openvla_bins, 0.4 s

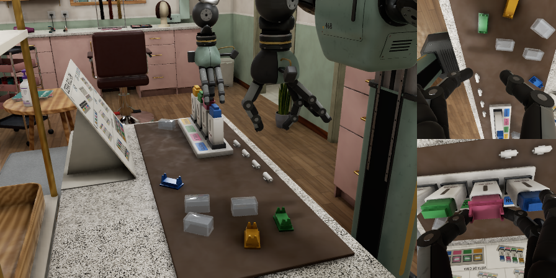R -1 -142 1184, 3 93 36, 24 34 -91, 40, tips 0 -30 144, 23 79 145, 0 28 146, -23 78 145. L 131 -34 773, 3 93 37, -100 6 -6, 38, tips 0 29 145, 23 -102 130, 0 -27 147, -23 -100 132. Base. Camera 1231, -3 -93 -37

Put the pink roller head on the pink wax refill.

128 126 128 128 128 128 87 128 102 137 128 128 128 128 164 145 128 128 128 128 128 128 128 128 128 76 128 128 128 128 128 128 128 128 128 128 128 128 128 128 128
